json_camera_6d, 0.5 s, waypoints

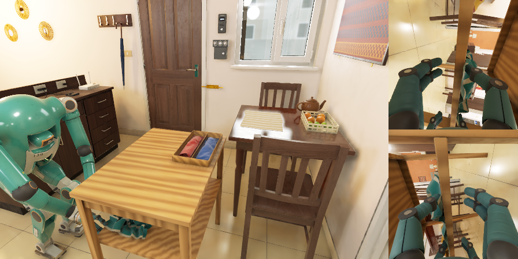R -487 535 1154, 93 29 -21, -18 88 43, 42, tips 0 -30 146, 12 29 146, -12 28 146. L -429 471 1299, 93 29 -21, 17 -89 -43, 42, tips 0 30 146, 12 -29 147, -12 -29 147. Base. Camera 1356, -1 -92 -39
{"right": {"position": [-0.487, 0.535, 1.154], "rotation": [-0.315, 0.364, -0.876, -0.179, 0.884, 0.432], "gripper": 0.042, "thumb": [0.000, -0.030, 0.146], "index": [0.012, 0.029, 0.146], "middle": [-0.012, 0.028, 0.146]}, "left": {"position": [-0.429, 0.471, 1.299], "rotation": [0.312, -0.367, 0.876, 0.172, -0.885, -0.432], "gripper": 0.042, "thumb": [0.000, 0.030, 0.146], "index": [0.012, -0.029, 0.147], "middle": [-0.012, -0.029, 0.147]}, "base": [0.000, 0.000, 0.000]}

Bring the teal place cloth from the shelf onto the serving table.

{"right": {"position": [-0.498, 0.540, 1.159], "rotation": [-0.314, 0.363, -0.877, -0.192, 0.880, 0.434], "gripper": 0.026, "thumb": [0.000, -0.015, 0.142], "index": [0.012, 0.028, 0.146], "middle": [-0.012, 0.028, 0.146]}, "left": {"position": [-0.440, 0.475, 1.305], "rotation": [0.311, -0.368, 0.876, 0.180, -0.883, -0.435], "gripper": 0.027, "thumb": [0.000, 0.021, 0.144], "index": [0.012, -0.029, 0.147], "middle": [-0.012, -0.029, 0.147]}, "base": [0.000, 0.000, 0.000]}
